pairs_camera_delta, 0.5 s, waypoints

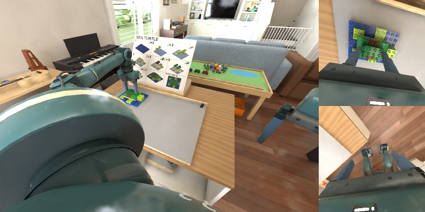R 260 98 222, 0 76 64, 61 51 -60, 110. L -170 -99 729, 2 77 64, 89 28 -36, 62. Base. Head 52 40. Camera 465, 0 -77 -64

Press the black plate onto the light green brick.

R: position x=+0 y=+0 z=+0 | L: position x=+185 y=+12 z=-37 rotation rx=+0.0 ry=+2.8 rz=+2.9 | base forward=+0 left=+0 turn_left=+0.0
